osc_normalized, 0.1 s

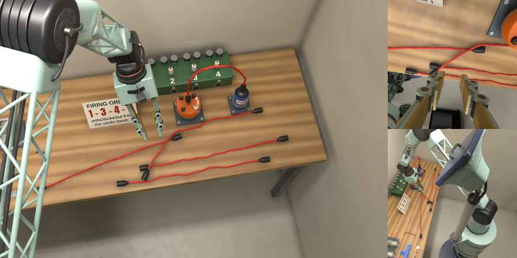R 613 287 156, -13 -41 -91, 90 -42 6, 38. Base. Camera 405 -203 1438, 23 29 -93, 77 -64 0

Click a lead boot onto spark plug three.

[-0.077, -0.062, -0.047, -0.007, 0.032, -0.161, 0.57, 0.000, 0.000, 0.000]
